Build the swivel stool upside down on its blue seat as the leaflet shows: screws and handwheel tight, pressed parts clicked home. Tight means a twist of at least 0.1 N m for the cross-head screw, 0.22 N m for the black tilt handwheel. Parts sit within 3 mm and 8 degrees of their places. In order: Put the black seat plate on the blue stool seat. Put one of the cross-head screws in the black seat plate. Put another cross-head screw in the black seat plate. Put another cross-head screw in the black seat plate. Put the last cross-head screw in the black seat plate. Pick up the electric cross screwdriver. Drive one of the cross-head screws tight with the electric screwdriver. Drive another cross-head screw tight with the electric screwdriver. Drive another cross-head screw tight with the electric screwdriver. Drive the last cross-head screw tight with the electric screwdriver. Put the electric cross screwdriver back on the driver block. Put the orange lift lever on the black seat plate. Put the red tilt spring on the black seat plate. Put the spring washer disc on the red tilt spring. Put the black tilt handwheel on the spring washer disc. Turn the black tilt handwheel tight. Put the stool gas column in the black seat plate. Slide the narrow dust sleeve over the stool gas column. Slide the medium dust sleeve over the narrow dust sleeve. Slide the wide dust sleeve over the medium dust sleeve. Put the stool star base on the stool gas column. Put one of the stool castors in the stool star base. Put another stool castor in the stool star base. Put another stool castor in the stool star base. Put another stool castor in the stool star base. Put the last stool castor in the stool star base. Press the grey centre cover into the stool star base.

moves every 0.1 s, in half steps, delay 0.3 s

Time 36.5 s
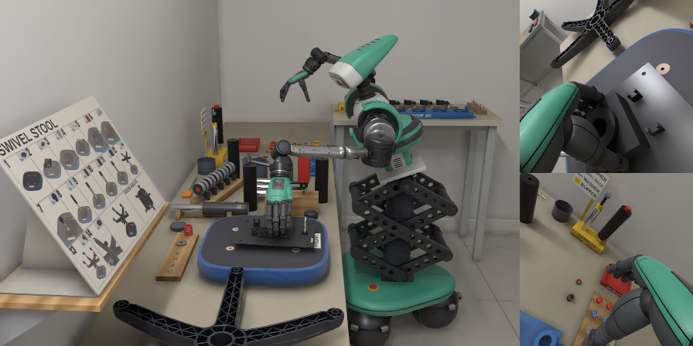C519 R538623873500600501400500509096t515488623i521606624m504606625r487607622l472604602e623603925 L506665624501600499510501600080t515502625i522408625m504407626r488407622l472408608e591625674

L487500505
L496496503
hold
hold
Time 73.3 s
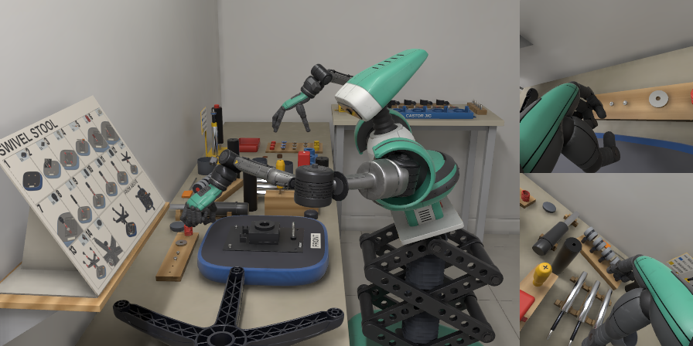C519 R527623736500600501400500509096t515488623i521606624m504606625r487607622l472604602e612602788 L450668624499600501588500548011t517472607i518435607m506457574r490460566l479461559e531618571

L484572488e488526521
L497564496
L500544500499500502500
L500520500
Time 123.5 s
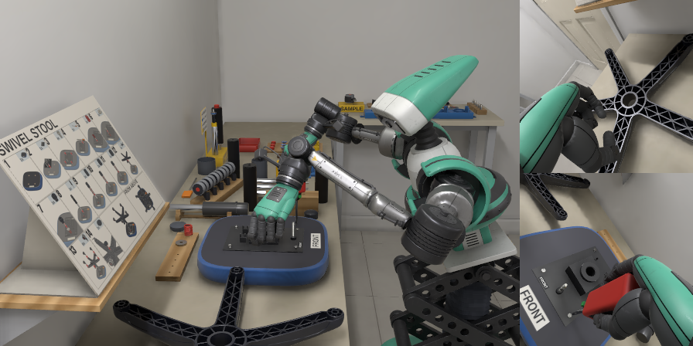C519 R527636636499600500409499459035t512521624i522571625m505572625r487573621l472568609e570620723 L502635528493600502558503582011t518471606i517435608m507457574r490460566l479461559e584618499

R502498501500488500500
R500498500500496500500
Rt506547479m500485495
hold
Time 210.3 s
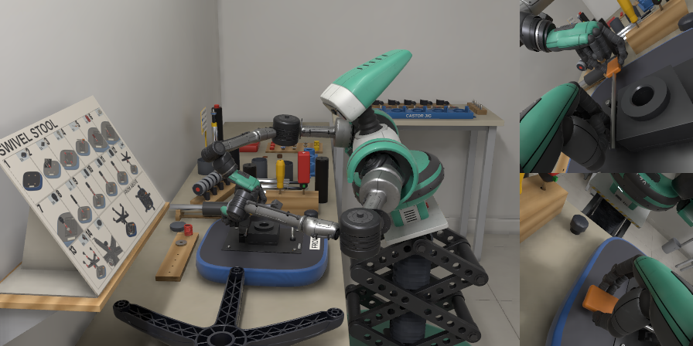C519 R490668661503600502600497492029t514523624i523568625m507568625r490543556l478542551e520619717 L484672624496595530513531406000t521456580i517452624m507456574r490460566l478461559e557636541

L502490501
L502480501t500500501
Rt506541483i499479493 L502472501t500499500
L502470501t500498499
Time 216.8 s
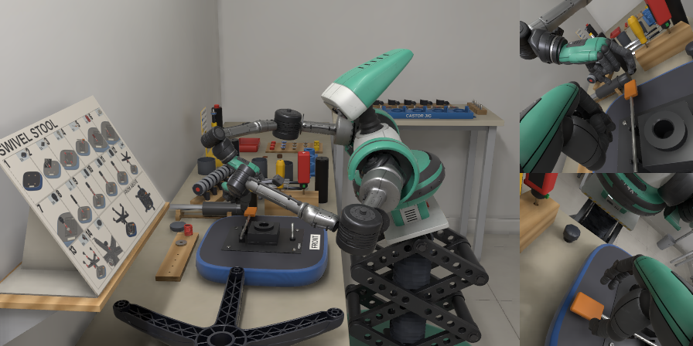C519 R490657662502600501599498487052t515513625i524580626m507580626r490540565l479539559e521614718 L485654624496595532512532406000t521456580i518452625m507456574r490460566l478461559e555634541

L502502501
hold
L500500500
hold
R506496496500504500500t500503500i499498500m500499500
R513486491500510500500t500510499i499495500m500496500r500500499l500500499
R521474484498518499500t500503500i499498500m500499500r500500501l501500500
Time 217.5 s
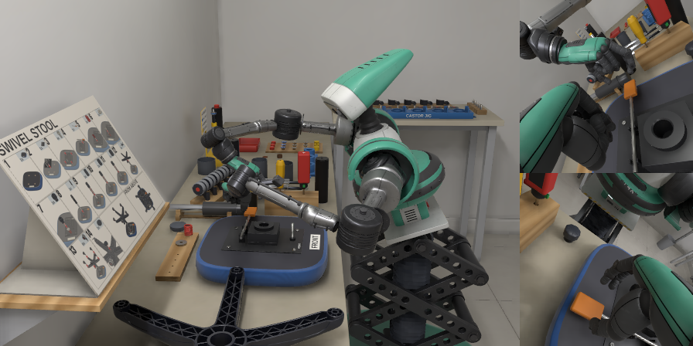C519 R490657662503600502599498487052t515513625i524580626m506580625r490540566l479539559e521614718 L485654624496595532512532406000t521456580i518452625m507456574r490460566l478461559e555634541

R532462475498528499500t500499500m500499500
R539454470498534499500i500502500r500500501l500500501
R545450466498536499500e510472538
R545450466498538499500
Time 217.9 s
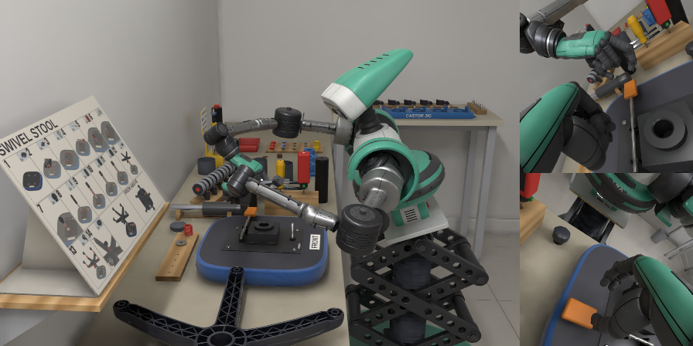C519 R493654659503600501597497477043t515519624i523577626m506578625r490540566l479539559e521613720 L485654624496595532512532406000t521456580i518452625m507456574r490460566l478461559e555634541

R545448466498538499500
R545448466496538498500
R543450465496538498500
R543452465498538499500
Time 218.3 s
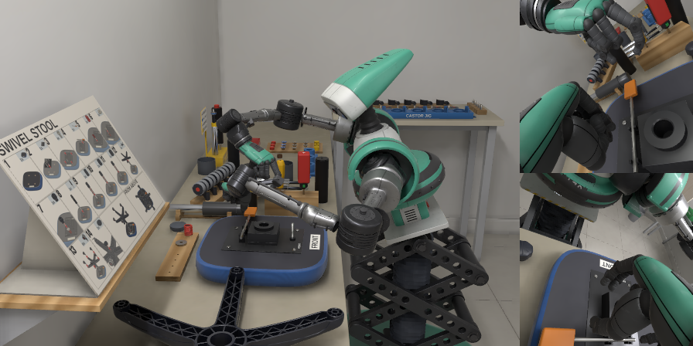C519 R503643652503600500587497452048t515515624i523578626m506578625r490540566l478539560e523608728 L485654624496595532512532406000t521456580i518452625m507456574r490460566l478461559e555634541

R540454468498538499500e510482520
R531458473496538498500
R520468476496538498500
R509478482498538499500
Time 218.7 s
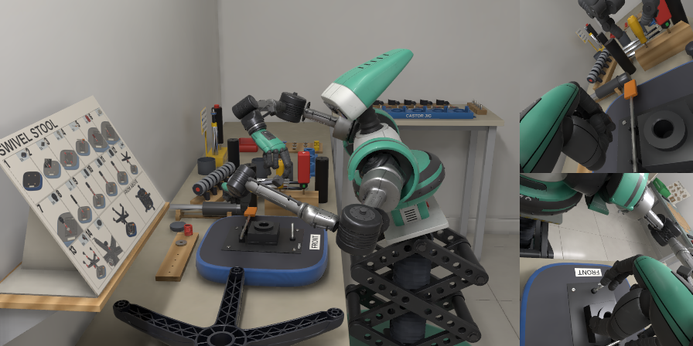C519 R512633645503600498571496429048t515515624i523578626m506578625r490540566l478539560e525602733 L485654624496595532512532406000t521456580i518452625m507456574r490460566l478461559e555634541

R498486486498538499500
R486496493498538499500e515480520
R475504497500536500500e516480519
R463514502502536501500
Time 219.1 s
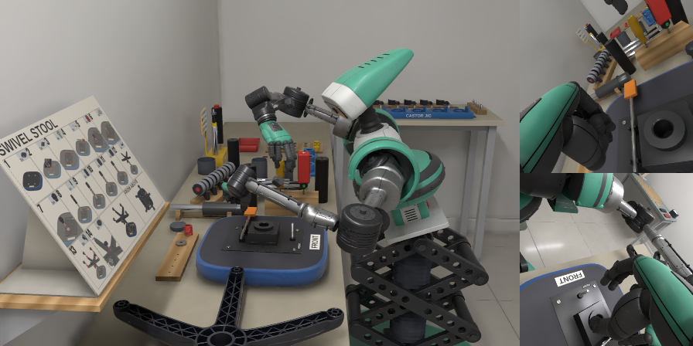C519 R516626640503600495548495412048t515515624i523578626m506578625r490540566l478539560e528598737 L485654624496595532512532406000t521456580i518452625m507456574r490460566l478461559e556634541

R453522506502538501500
R441528512500538500500
R430538515502538501500e506498512
R422548520503538499500e502500505
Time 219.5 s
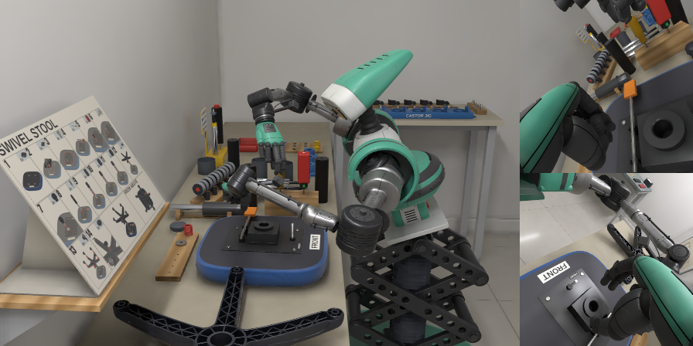C519 R509628639501600495522495403048t515515624i523578626m506578625r490540566l478539560e530595741 L485654624496595532512532406000t521456580i518452625m507456574r490460566l478461559e555634541

R416552522502538501500e496508500
R413556525502536501500e495510497
R410556526502536501500
R411552524502538501500
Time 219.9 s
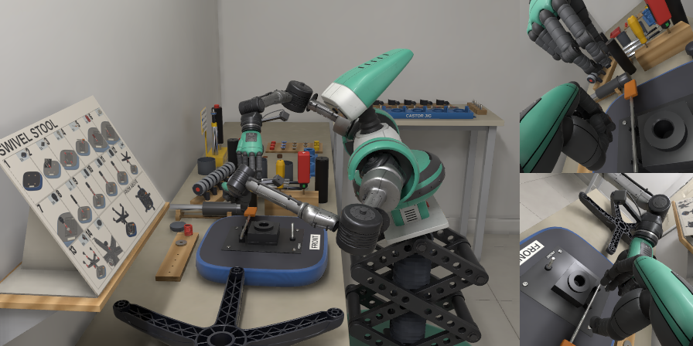C519 R494637643501600496493496400048t515515624i523578626m506578625r490540566l478539560e531595743 L485654624496595532512532406000t521456580i518452625m507456574r490460566l478461559e555634541

R413554525502538501500
R413554525502538501500e487510476
R411556524504538502500e487508467
R411552524504538502500e484516464
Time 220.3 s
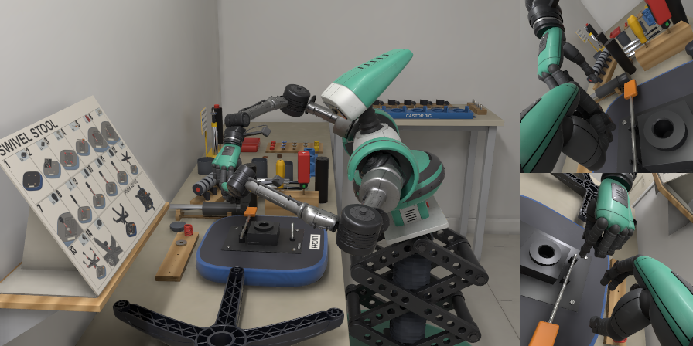C519 R474649648501600497466497406048t515515624i523578626m506578625r490540566l478539560e529598741 L485654624496595532512532406000t521456580i518452625m507456574r490460566l478461559e555634541

R412554522502538501500e481526460
R416550522502536501500e483526456
R426546520502532501500e484528455
R439538515502526501500
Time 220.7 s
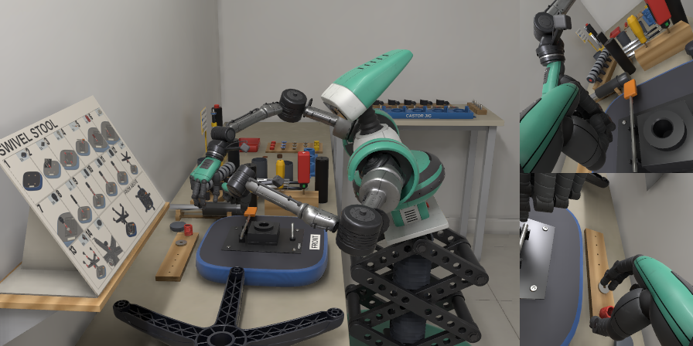C519 R455661653500600499441499419048t515515624i523578626m506578625r490540566l478539560e526601735 L485654624496595532512532406000t521456580i518452625m507456574r490460566l478461559e555634541

R455526510501518503500
R475514506501510503500
hold
R500500500
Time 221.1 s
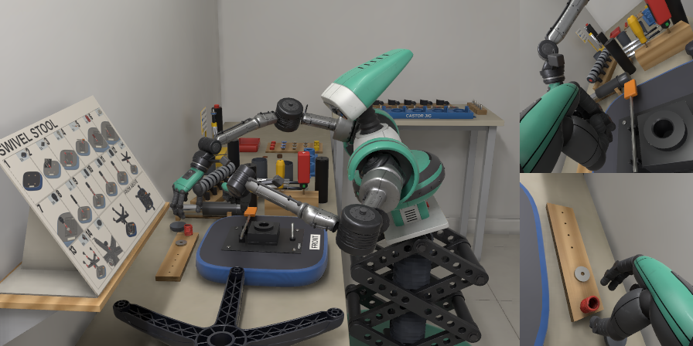C519 R440670657501600500425500434048t515515624i523578626m506578625r490540566l478539560e523607726 L485654624496595532512532406000t521456580i518452625m507456574r490460566l478461559e555634541

hold
hold
R504514497500502500500t500502500i500499500
R509528495t501511498i500495499m500496499r500500499l501500499
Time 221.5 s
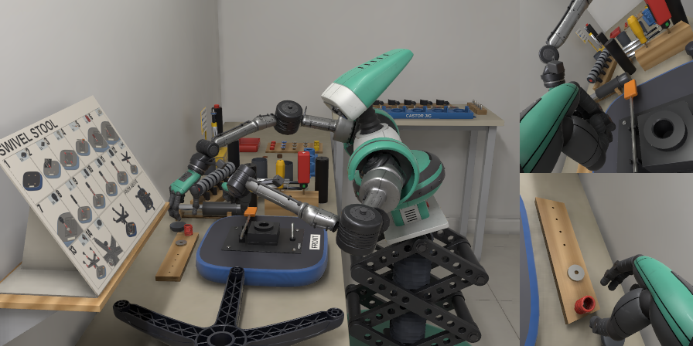C519 R438671658500600500423500436048t515515624i523578626m506578625r490540566l478539560e522609724 L485654624496595532512532406000t521456580i518452625m507456574r490460566l478461559e555634541

R509536495t500503500i500498500m500498500l501500500
R508536497t500508499i500496500m500496500l500500499
R505532498t501517496i499491498m500491498r500500497l500500498
R503524499t500498500i500499500m500499500r500500501l500500501
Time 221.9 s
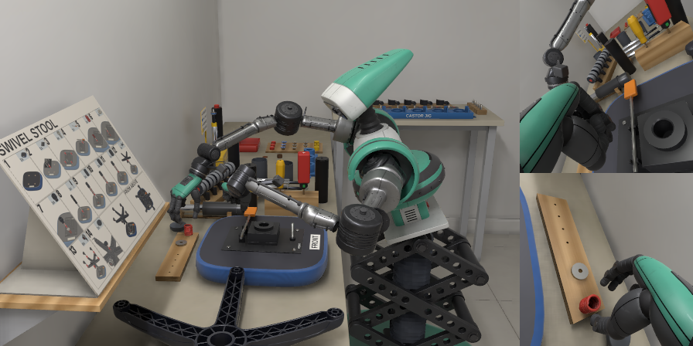C519 R439675657500600500423500437040t515521624i523576625m506577625r490540566l479539559e522610724 L485654624496595532512532406000t521456580i518452625m507456574r490460566l478461559e555634541

R500514500r500500501l500500501
Rt499486502i501505501m500505502
Rt499494501m500502501
hold
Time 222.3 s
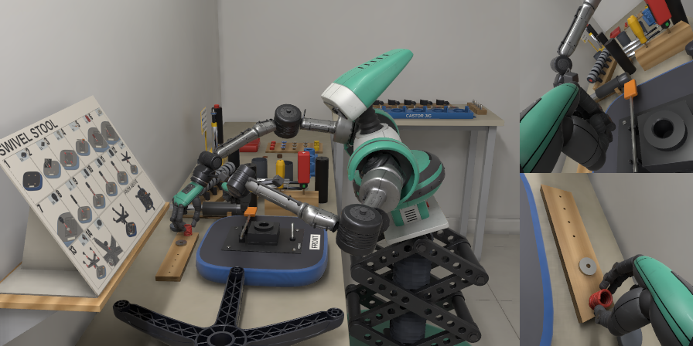C519 R440682657500600500423500437028t516528623i523571625m506572624r490540565l479539559e521613724 L485654624496595532512532406000t521456580i518452625m507456574r490460566l478461559e555634541

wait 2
R502502501t500506500i500495500m500495500
R502504501
Rt500506500m500495500
Rt500504500i500496500m500495500
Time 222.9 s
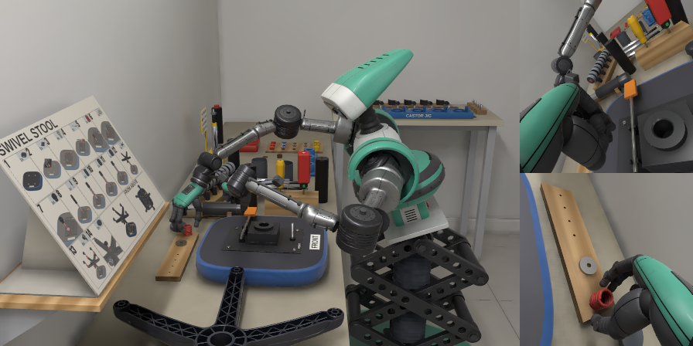C519 R440682657500600500423500437041t515518624i524575625m506575625r490540566l478539560e521613724 L485654624496595532512532406000t521456580i518452625m507456574r490460566l478461559e555634541

Rt500504500i500496500m500495500
Rt500504500i500496500m500495500
Rt500504500i500495500m500495500
Rt500504500i500496500m500499500
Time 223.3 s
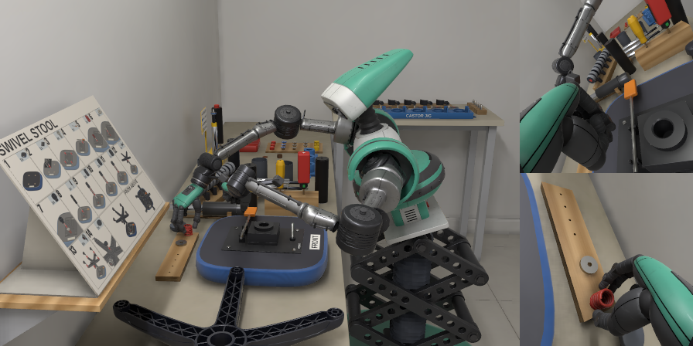C519 R440683657500600500423500437028t515525624i524569625m506569625r490540566l478539560e521613724 L485654624496595532512532406000t521456580i518452625m507456574r490460566l478461559e555634541

Rt500499500i500498500
Rt501505499m500497499
Rt501509498i499497499m500495498r500500497l501501498
hold
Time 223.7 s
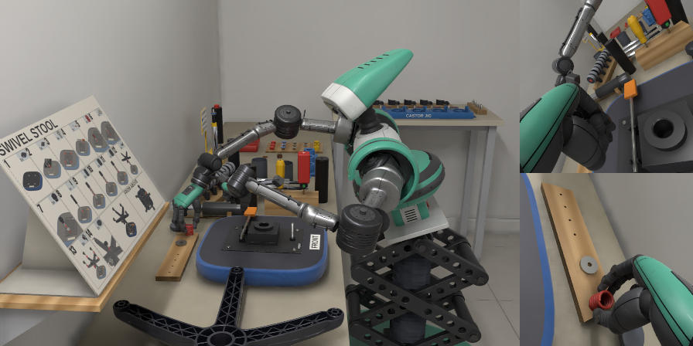C519 R440682657500600500423500437023t515527625i524565626m506566626r490540566l478539560e521613724 L485654624496595532512532406000t521456580i518452625m507456574r490460566l478461559e555634541

R500498500t501510498i499496499m500495498r500500497l501501497 L501498498
R500488500r500500497 L500490491
R501474498r500500497l500500498 L499478479
R509456495500496500500r500500497l500500498 L498462463
